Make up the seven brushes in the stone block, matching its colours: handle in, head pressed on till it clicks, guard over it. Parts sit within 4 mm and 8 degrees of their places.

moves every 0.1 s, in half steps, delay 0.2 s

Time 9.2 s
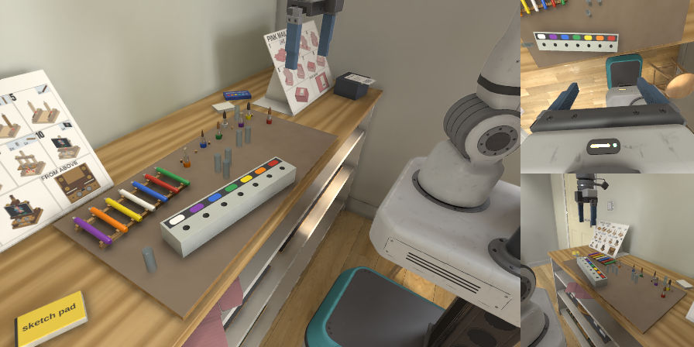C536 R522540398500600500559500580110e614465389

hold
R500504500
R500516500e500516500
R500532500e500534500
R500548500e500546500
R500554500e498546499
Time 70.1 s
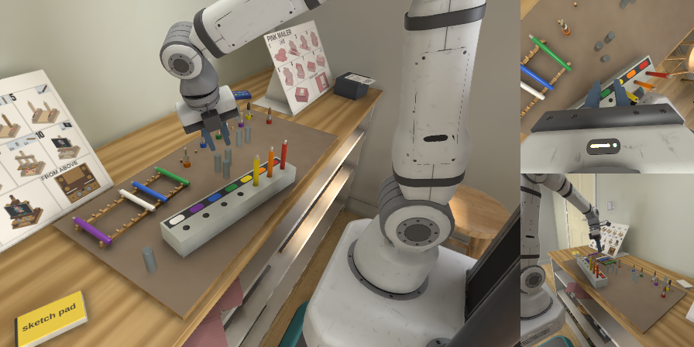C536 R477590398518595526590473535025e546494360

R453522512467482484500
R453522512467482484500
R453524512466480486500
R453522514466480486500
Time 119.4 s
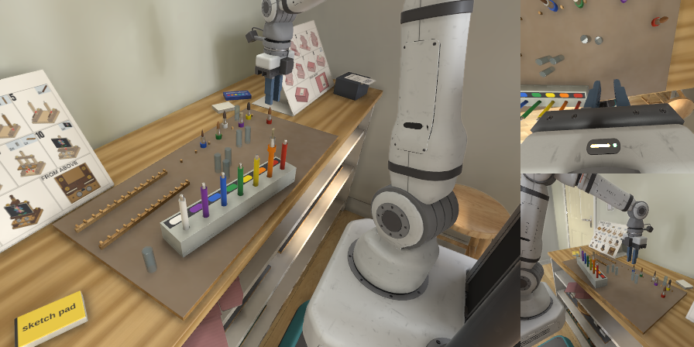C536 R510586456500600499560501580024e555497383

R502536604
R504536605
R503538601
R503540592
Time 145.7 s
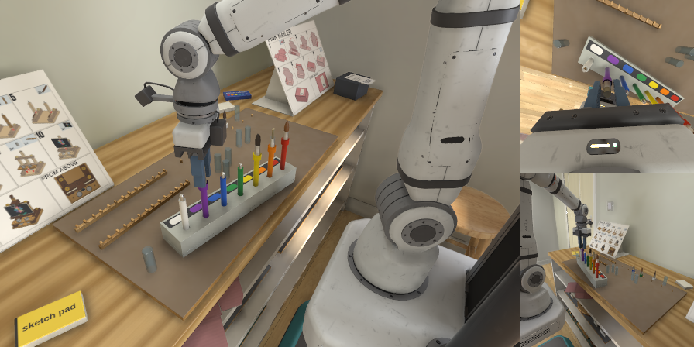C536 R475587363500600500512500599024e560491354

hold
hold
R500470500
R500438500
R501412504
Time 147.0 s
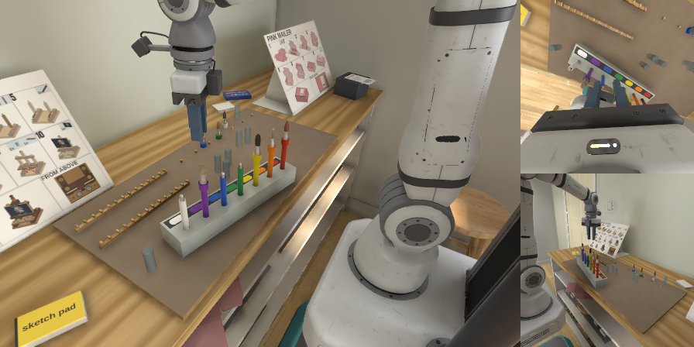C536 R471574384500600499507501600024e556492358

R480540609502494501500
R482540609502494501500
R482540609502494501500
R480540607502494501500
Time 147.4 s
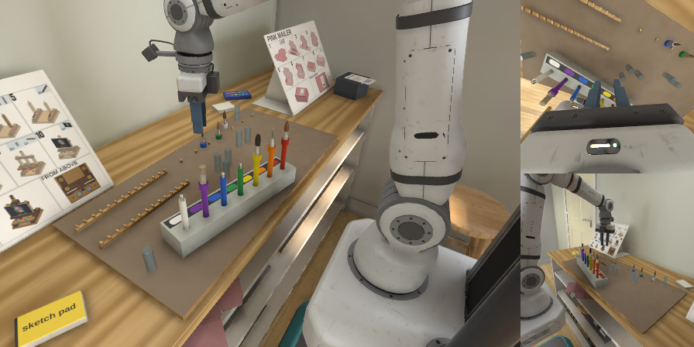C536 R467582405500600499504501600024e545495367

R480540607502494501500
R480540607502494501500
R480540607
R481542605500496500500
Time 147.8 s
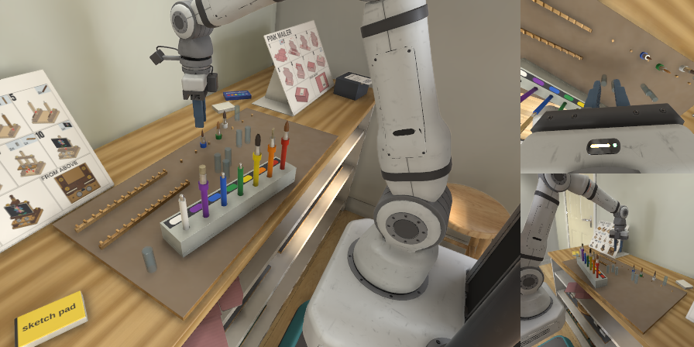C536 R464590427500600500499500600024e535501379

R484544595500494500500
R488546565
R495540534
R499524510501498502500
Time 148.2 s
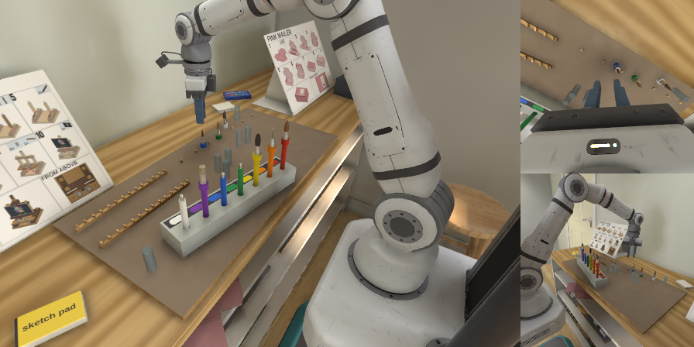C536 R460599447501600499496501600024e527510391

R499510502
hold
hold
hold
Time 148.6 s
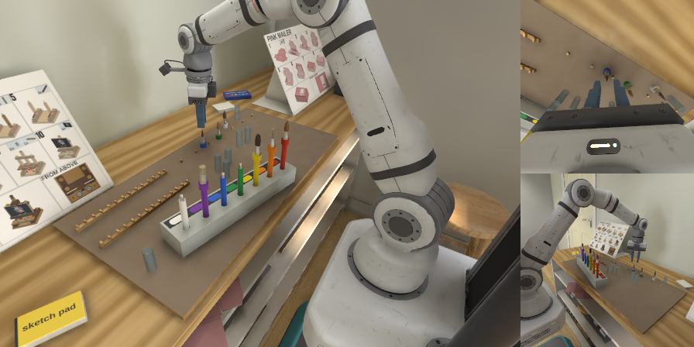C536 R460603449500600500495500600024e526511392

R502524501
R500550500
R500566500
R500560500
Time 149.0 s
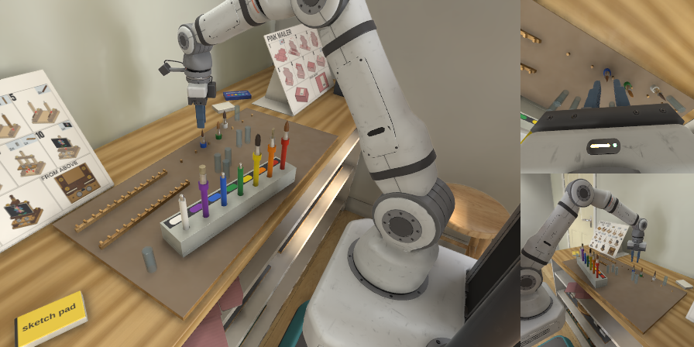C536 R460606449500600500495500600024e525512393

R502540499
R500522500500500500485
R500508500
hold
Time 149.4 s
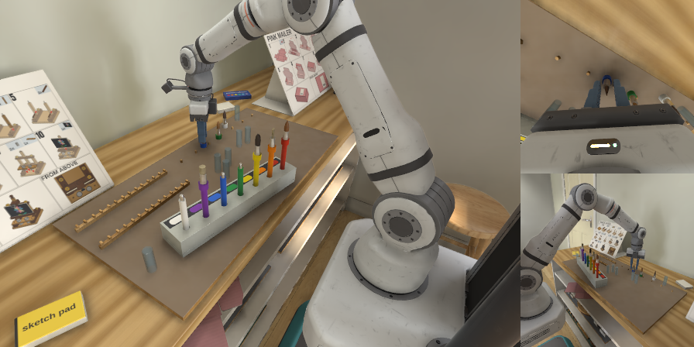C536 R460617449500600500495500600024e523515395

hold
hold
R500500500500500500496
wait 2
R502476492
R505450481
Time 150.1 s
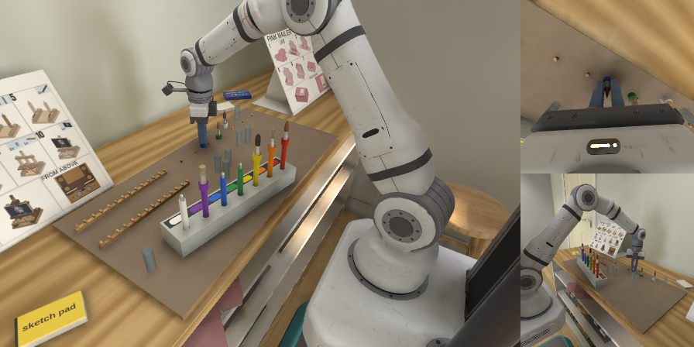C536 R460617449500600499495501600012e522515395

R516430452
R525432426
R531436405
R531442399
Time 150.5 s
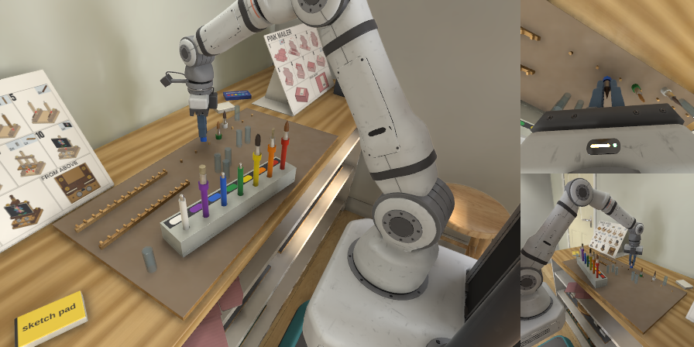C536 R462606441499600500495500600012e528508388

R531448397
R532452395
R534454393
R532454395
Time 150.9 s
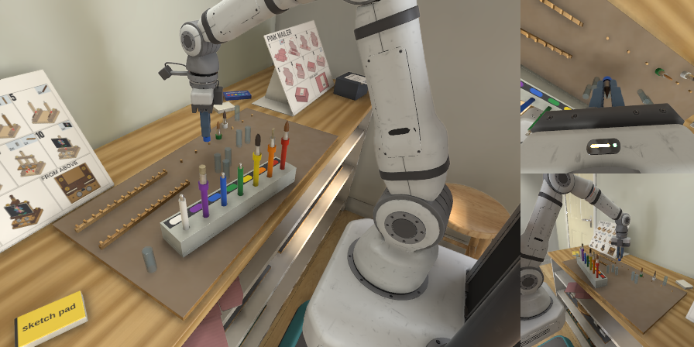C536 R468595421499600500495500600012e540498374

R532454395
R532454395
R534454393
R532456393
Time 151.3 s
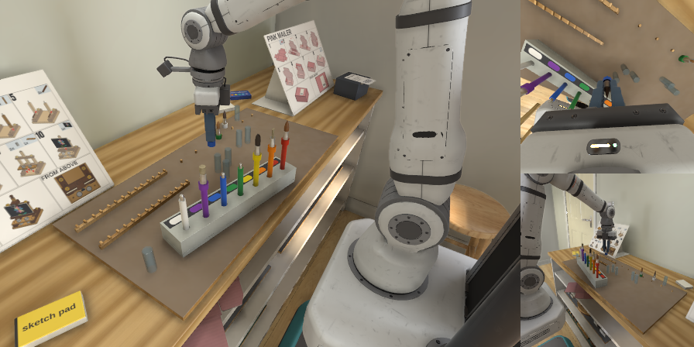C536 R475586400499600500495500600012e553493362

R532460395
R530468400
R523488425
R514508452
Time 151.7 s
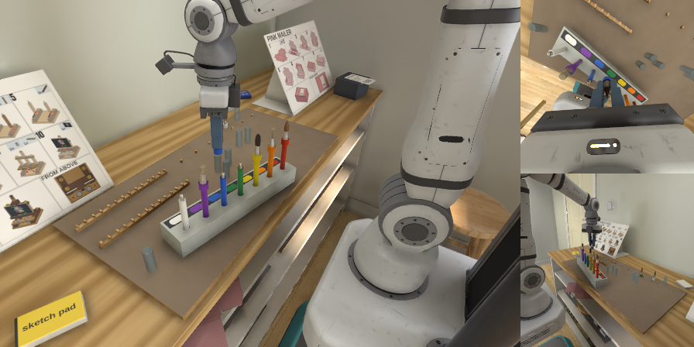C536 R481578379499600500495500600012e567491354

R504514478
hold
hold
hold
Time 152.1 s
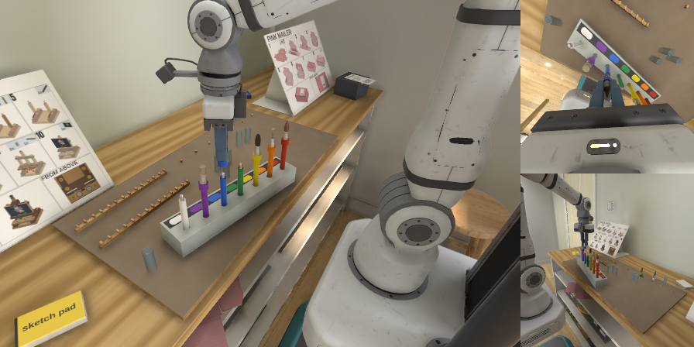C536 R483580372500600499495501600012e570490353

hold
R499516502
R499532502
R501536502
R500526500
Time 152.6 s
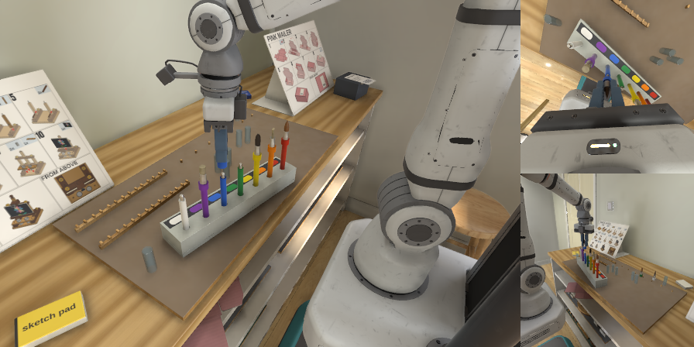C536 R483583373500600499495501600012e568490354

R500516500
R500514500
R500512500
R501512498
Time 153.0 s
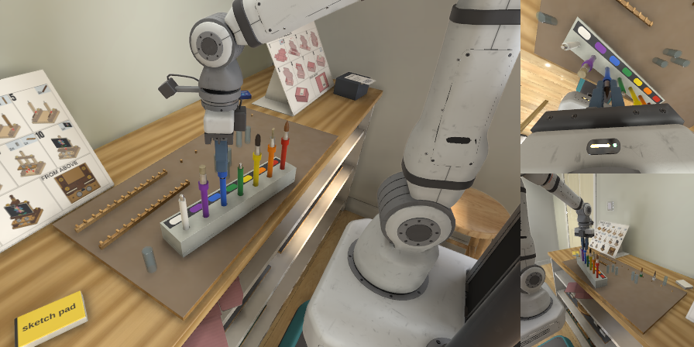C536 R483587373500600499495501600012e567491354

hold
hold
hold
R500504500
R500502500500500500512
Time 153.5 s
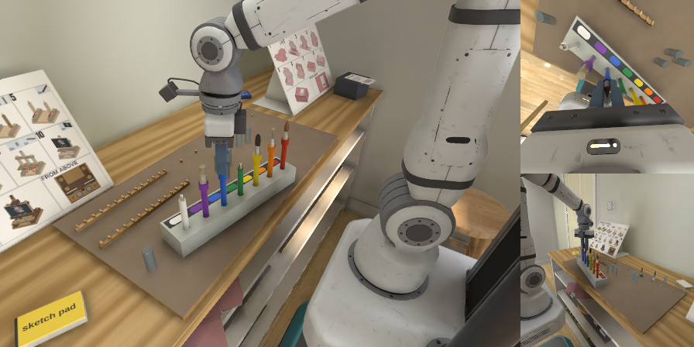C536 R483587372500600500495500600012e566491354

R500500500
hold
hold
R500498500
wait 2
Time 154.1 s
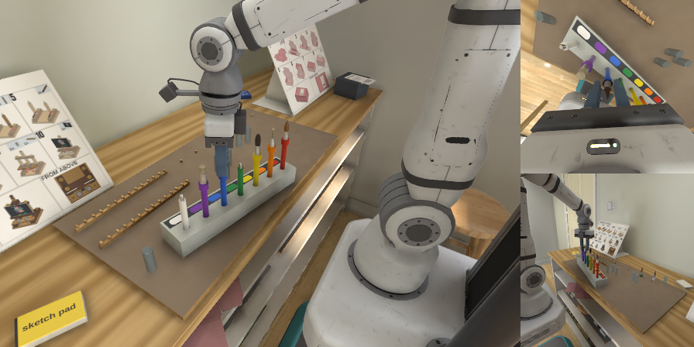C536 R483587372500600500495500600024e567491354

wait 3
R500472500
R500442500
R499414504500498500500
R499414510500494500500
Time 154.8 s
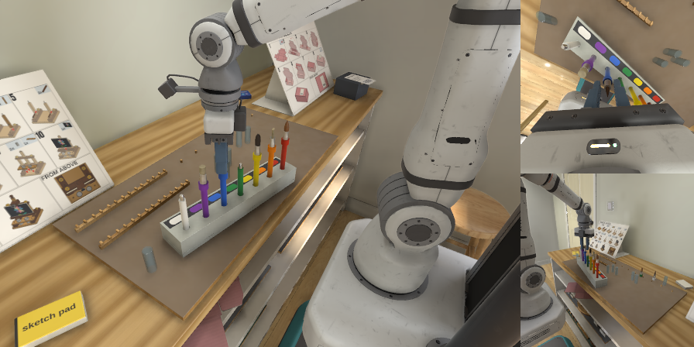C536 R483582373500600500495500600024e569490353

R494438538500492500500
R492472564500492500500
R485506589501492498500
R484524601501490498500
